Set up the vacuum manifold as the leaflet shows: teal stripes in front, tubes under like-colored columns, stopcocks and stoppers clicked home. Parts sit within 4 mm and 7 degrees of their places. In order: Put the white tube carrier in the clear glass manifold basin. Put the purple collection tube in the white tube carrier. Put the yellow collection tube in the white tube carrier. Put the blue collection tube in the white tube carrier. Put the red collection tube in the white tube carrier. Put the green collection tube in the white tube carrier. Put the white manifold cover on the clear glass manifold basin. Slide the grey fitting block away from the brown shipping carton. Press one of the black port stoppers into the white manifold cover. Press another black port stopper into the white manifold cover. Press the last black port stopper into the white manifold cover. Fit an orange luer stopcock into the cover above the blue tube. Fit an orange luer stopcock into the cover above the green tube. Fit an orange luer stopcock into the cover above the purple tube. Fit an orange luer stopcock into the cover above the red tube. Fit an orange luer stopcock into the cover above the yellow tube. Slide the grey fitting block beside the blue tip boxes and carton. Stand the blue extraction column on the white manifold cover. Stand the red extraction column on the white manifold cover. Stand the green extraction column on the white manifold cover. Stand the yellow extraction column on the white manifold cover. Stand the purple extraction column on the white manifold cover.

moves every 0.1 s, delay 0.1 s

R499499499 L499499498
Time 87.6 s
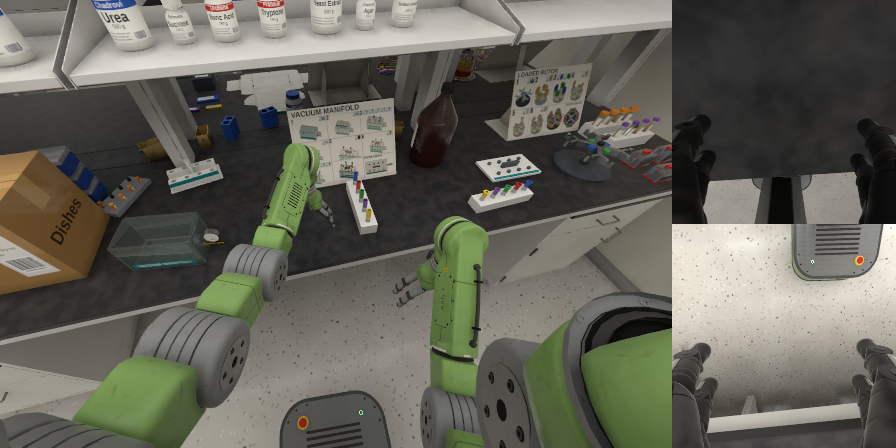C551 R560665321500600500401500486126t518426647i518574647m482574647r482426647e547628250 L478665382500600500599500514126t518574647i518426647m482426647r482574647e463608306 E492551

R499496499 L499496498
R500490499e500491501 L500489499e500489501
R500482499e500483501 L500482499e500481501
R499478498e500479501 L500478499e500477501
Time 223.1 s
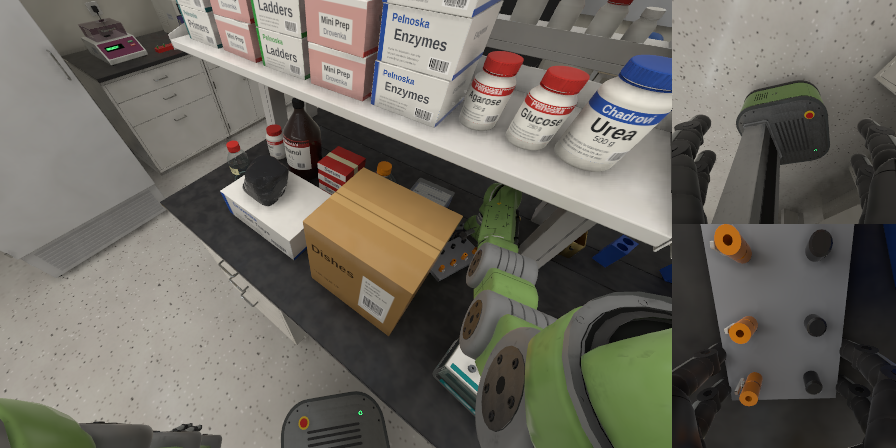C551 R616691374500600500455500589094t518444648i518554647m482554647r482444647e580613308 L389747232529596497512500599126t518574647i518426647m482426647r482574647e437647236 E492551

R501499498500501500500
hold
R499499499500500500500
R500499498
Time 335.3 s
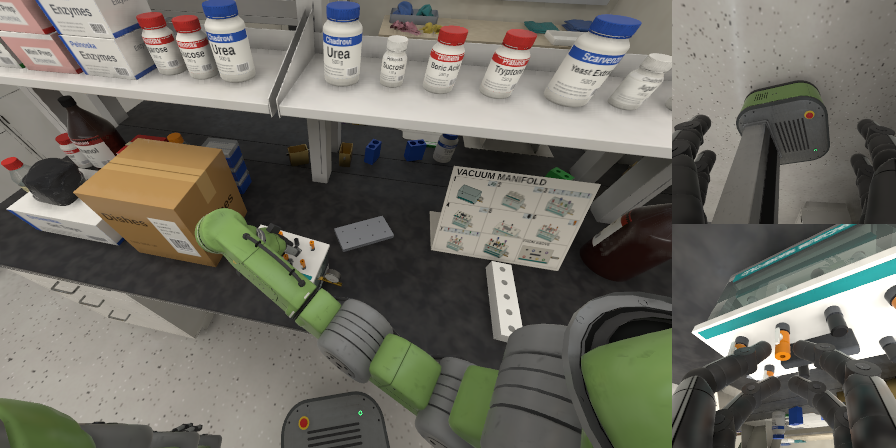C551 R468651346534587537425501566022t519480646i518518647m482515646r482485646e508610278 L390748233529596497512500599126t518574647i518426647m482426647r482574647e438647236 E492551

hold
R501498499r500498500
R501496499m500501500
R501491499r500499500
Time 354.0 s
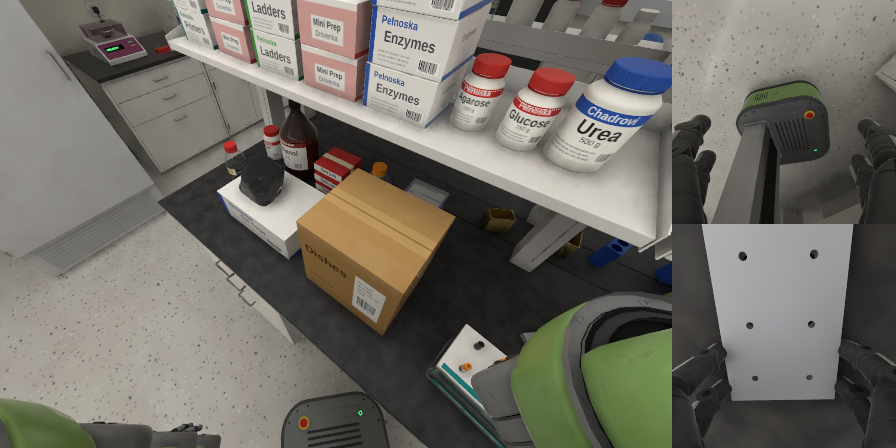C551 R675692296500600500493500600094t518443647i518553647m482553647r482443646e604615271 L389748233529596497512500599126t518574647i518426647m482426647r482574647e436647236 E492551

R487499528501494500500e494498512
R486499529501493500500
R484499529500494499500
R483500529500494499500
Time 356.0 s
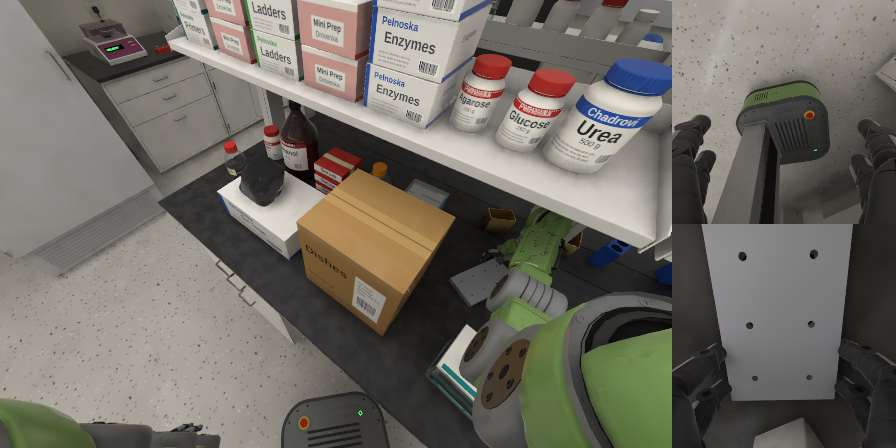C551 R635692354500600499460501592094t518443647i518553647m482553647r482443646e586615296 L389748233529596497512500599126t518574647i518426647m482426647r482574647e436647236 E492551

R478499519501498500500
R479499519
R481499517500499500500
R481499516500499500500
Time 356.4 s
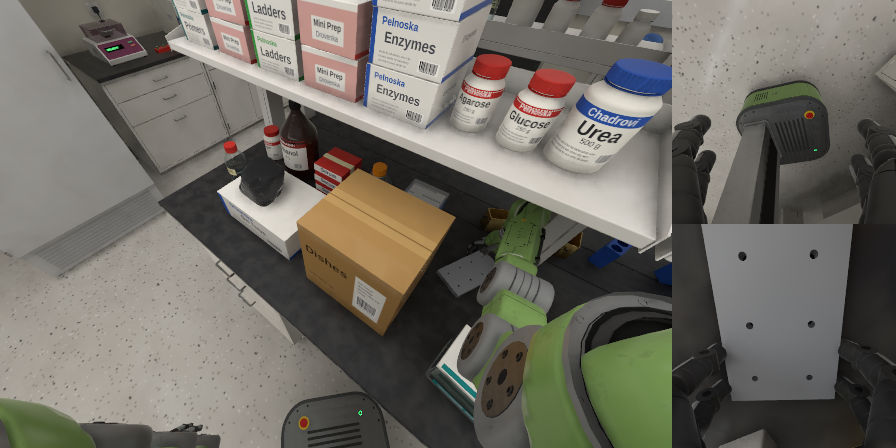C551 R626692362500600500458500591094t518443647i518553647m482553647r482443646e583615301 L389748233529596497512500599126t518574647i518426647m482426647r482574647e436647236 E492551

R482499515
R484499513501499500500t500518501i500470498m500469498r500536499
R485499512
R486499511500499500500
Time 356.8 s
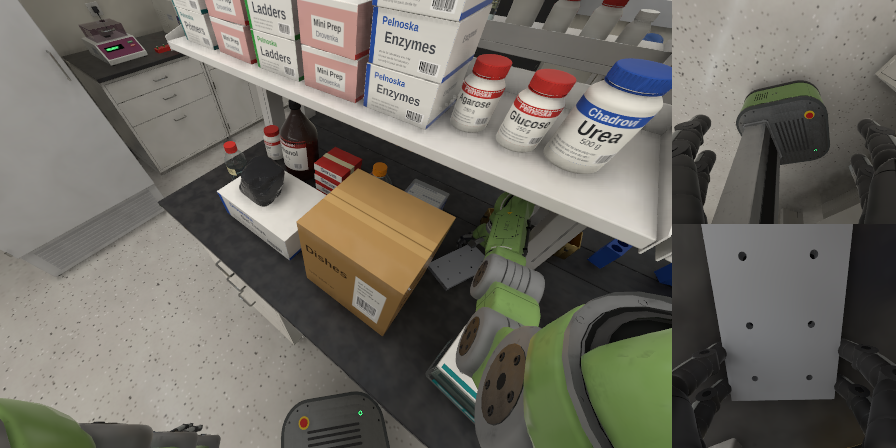C551 R619692368500600500456500590094t518443647i518553647m482553647r482443647e580614304 L389748233529596497512500599126t518574647i518426647m482426647r482574647e436647236 E492551

R488500509500499500500i500469498m500468498r500537498
R490500507
R491499506
R493499505
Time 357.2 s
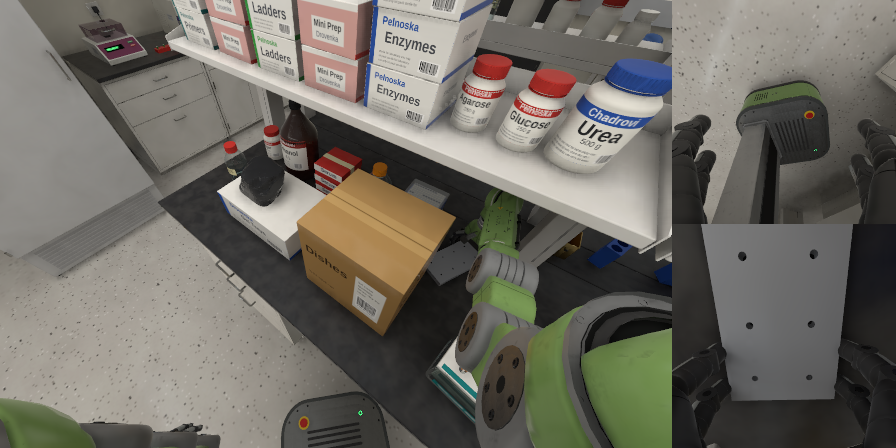C551 R615692372500600500455500590094t518443647i518553647m482553647r482443647e578613306 L389748233529596497512500599126t518574647i518426647m482426647r482574647e436647236 E492551

R496500503
R497500501
R498499500
hold
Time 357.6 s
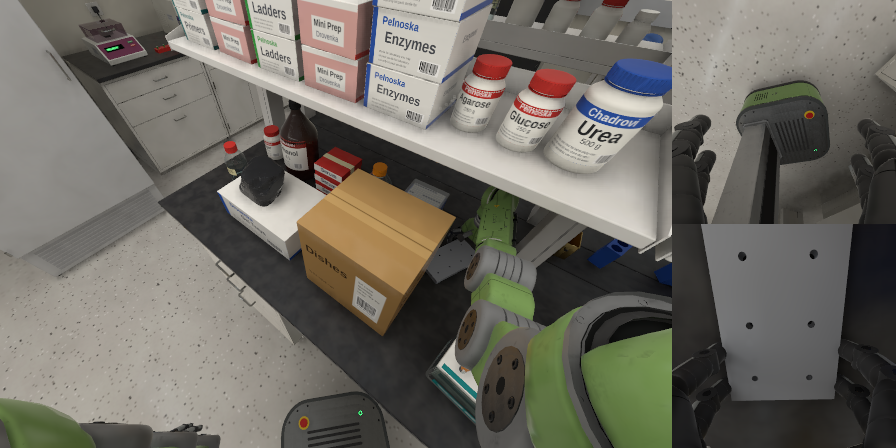C551 R614692373500600500455500590094t518443647i518553647m482553647r482443647e578613307 L389748233529596497512500599126t518574647i518426647m482426647r482574647e436647236 E492551

hold
Rt500514501i500476499m500476499r500529500
Rt500505501i500492501m500492501r500510501
Rt500499500i500501500m500501500r500499500
Rt500499500i500501500m500501500r500499500
Rt500499500i500502500m500502500r500499500
Rt500498500i500502500m500502500r500499500
Rt500495500i500506500m500507500r500495500
Ri500507500m500507500r500494500
Rt500498500r500496500
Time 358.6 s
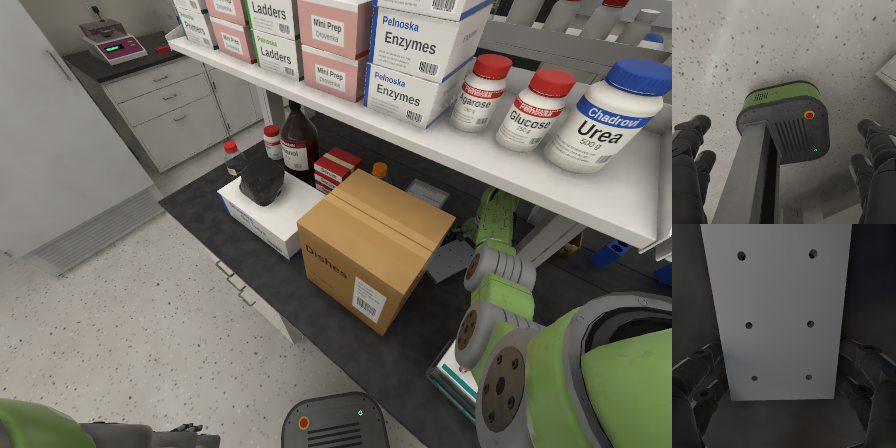C551 R614692373500600500456500590108t518436647i518560647m482561647r482437647e578613307 L389748233529596497512500599126t518574647i518426647m482426647r482574647e436647236 E492551

Rr500501500
Rr500502500
R500496499
R500491499t500501500e500495500
R500482499
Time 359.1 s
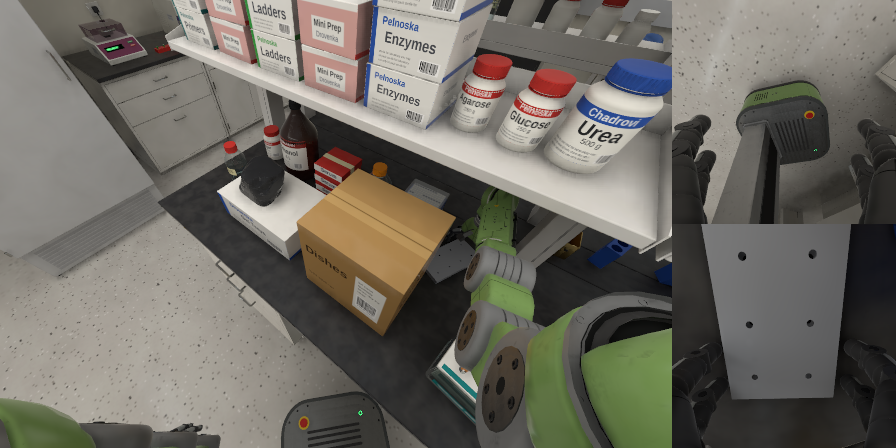C551 R614691373500600500455500590110t518436647i518562647m482562647r482437647e578612307 L389748233529596497512500599126t518574647i518426647m482426647r482574647e436647236 E492551

R499475498
R499471499
R499473499
R500483499
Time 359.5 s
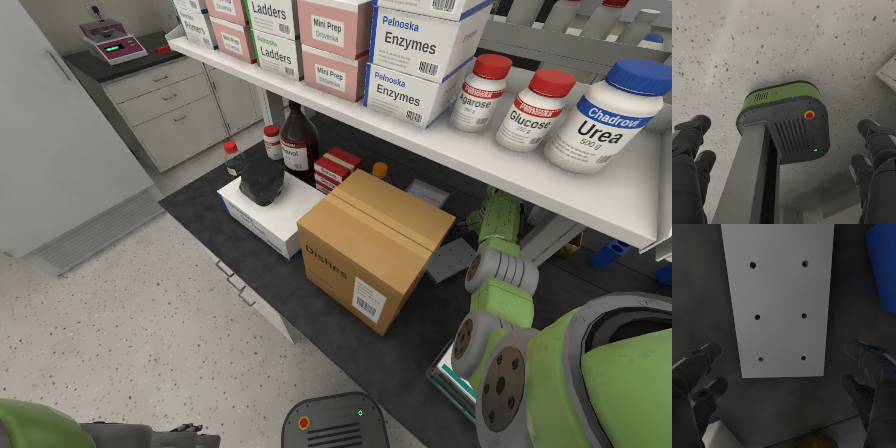C551 R614680373500600500456500590109t518437647i518563647m482562647r482437647e577610305 L389748233529596497512500599126t518574647i518426647m482426647r482574647e436647236 E492551

hold
hold
hold
R500499499
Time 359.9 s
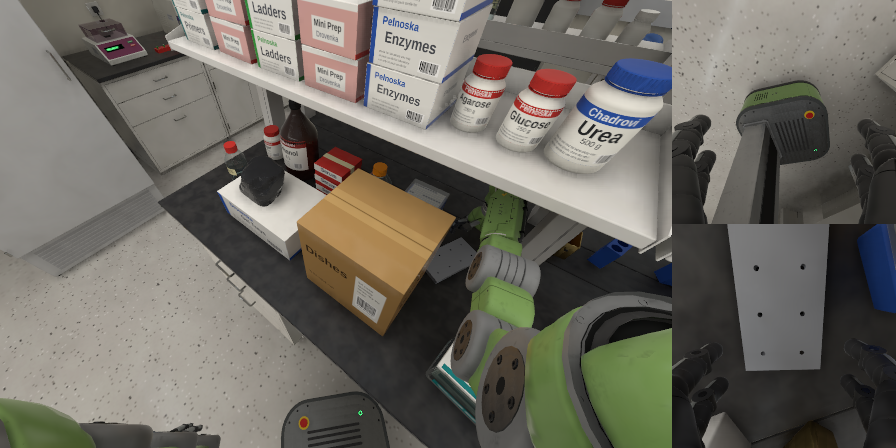C551 R614679373500600500456500590109t518437647i518563647m482563647r482437647e577609305 L389748233529596497512500599126t518574647i518426647m482426647r482574647e436647236 E492551

hold
R500498499
hold
hold
R500499498
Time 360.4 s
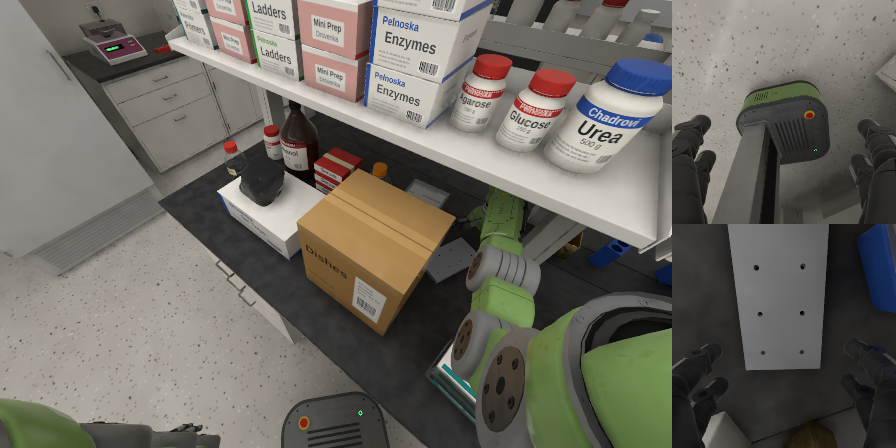C551 R614679373500600500456500590109t518437647i518563647m482563647r482437647e577609306 L389748233529596497512500599126t518574647i518426647m482426647r482574647e436647236 E492551

hold
hold
R495485494500499499500t500505500i500496500m500495500r500506500
R490471488t500511500i500490500m500490500r500511500
R485465484501499499500t500511500i500489500m500489500r500512500
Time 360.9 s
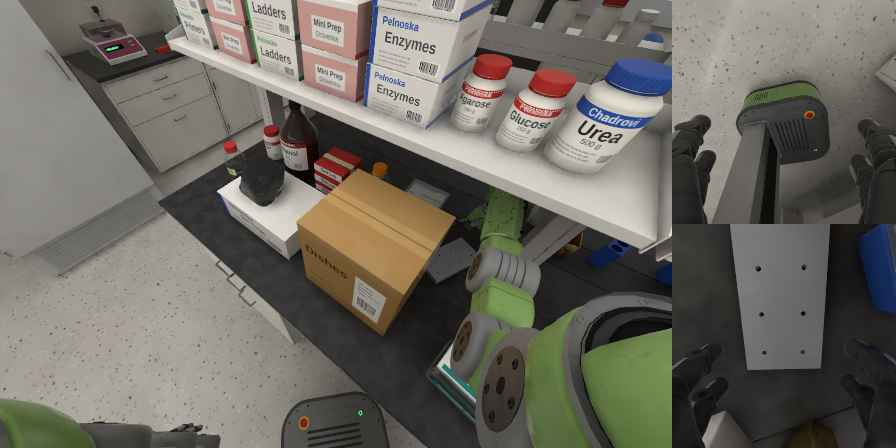C551 R612675372501600500455500589104t518440647i518560647m482560647r482440647e575610302 L389748232529596497512500599126t518574647i518426647m482426647r482574647e436647236 E492551

R483469483501499499500t500508499i500489500m500489500r500512500
R488480488t500504499i500489500m500489500r500512500
Rt500504500i500489500m500489500r500512500
Rt500505500i500489500m500489500r500512500
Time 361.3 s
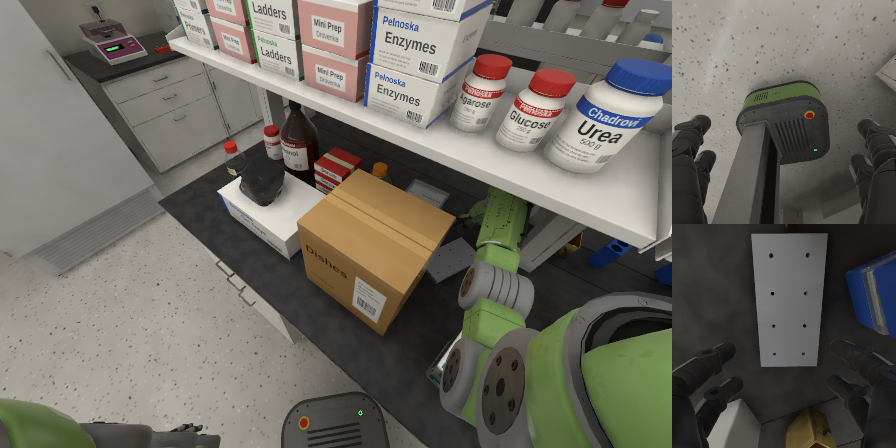C551 R608664367502600502454499589080t518451647i518546647m482546647r482455647e572611298 L390748233529596497512500599126t518574647i518426647m482426647r482574647e437647237 E492551

Rt500508500i500489500m500488500r500512500
Rt500509500i500488500m500488500r500512500
Rt500509500i500488500m500488500r500512500
R500499497t500511500i500488500m500489500r500505500
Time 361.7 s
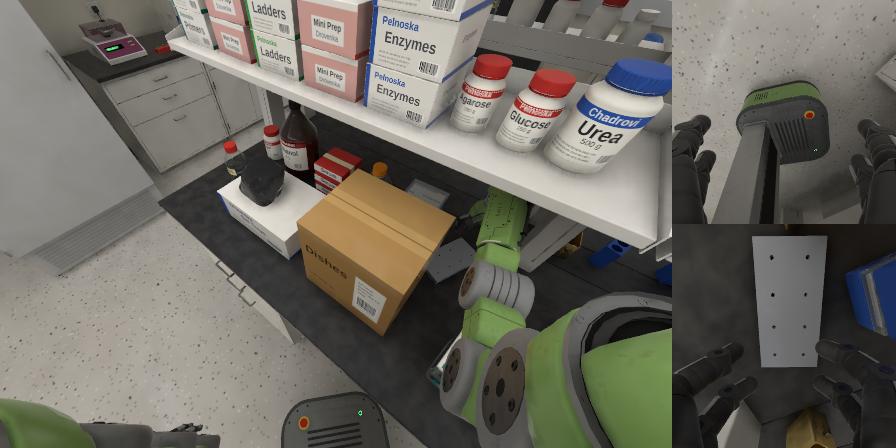C551 R608665367502600501454500589054t518461647i518531647m482530647r482471647e571610298 L389748232529596497512500599126t518574647i518426647m482426647r482574647e436647236 E492551

Rt500512500i500494500m500494500r500505500
Rt500512500i500496500m500496500r500503500
Rt500503499i500493498m500493498r500507498
Rt500508497i500484495m500484495r500516495
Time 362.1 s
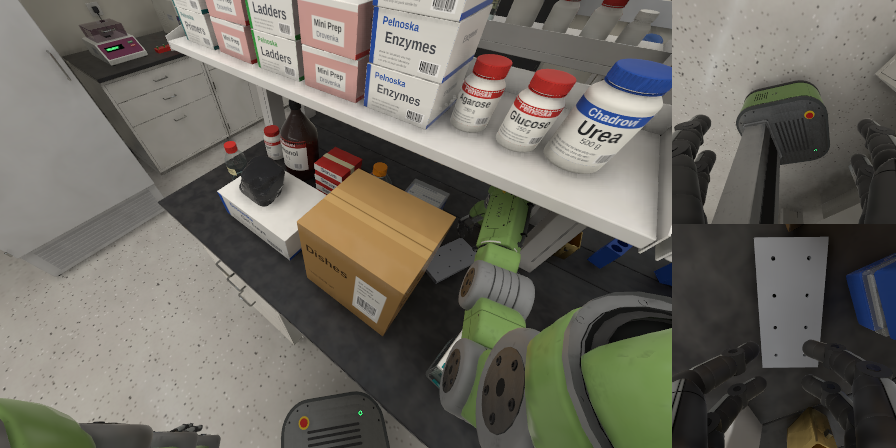C551 R608665367502600501454500589033t518474647i518523647m482523647r482477646e572610298 L389748233529596497512500599126t518574647i518426647m482426647r482574647e437647236 E492551

Rt500502500i500498500m500498500r500501500
Rt500507499i500494498m500495498r500505499 B497499497
Rt500499501i500508502m500509502r500492502 B489498490
Rt500499501r500494502 B476496478
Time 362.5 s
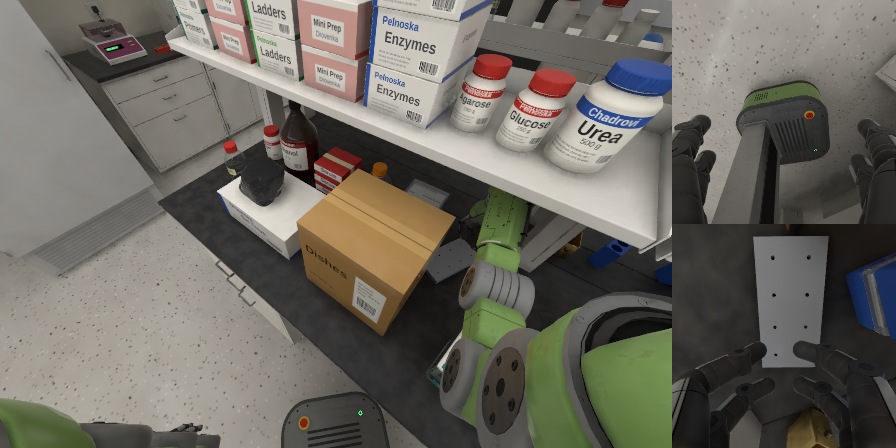C551 R608665366502600501454500589020t518479645i518516645m482516645r482483645e573610296 L390748232529596496512500599126t518574647i518426647m482426647r482574647e437647235 E492551

Ri500507502m500507502 B463493467
B452491457
B444490449
B438490443
